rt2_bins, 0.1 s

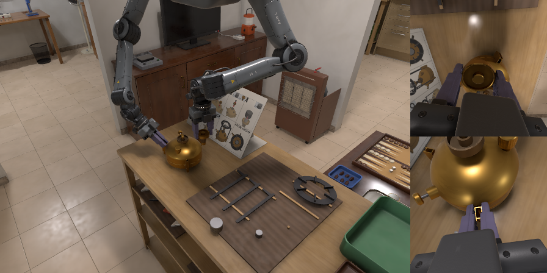R 272 19 65, -39 59 -71, 84 54 0, 12. L 201 230 205, 0 -1 -100, 97 -23 0, 52. Base. Camera 759 955 854, -50 -64 -59, -78 63 -2

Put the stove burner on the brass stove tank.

0 128 128 128 128 128 128 255 129 117 130 128 128 144 142 128 128 128
